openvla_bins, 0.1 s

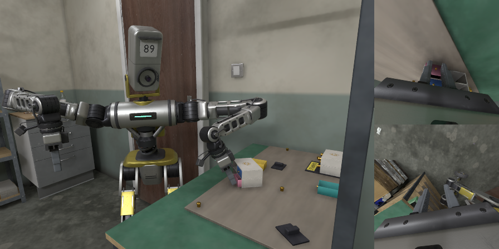R -441 140 744, 3 98 21, -52 -17 84, 36. L 178 218 865, 45 87 22, -8 -21 98, 22. Base. Camera 434, -3 -98 -21

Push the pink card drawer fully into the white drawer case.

128 128 128 128 128 128 84 131 128 128 128 128 128 52 128 128 128
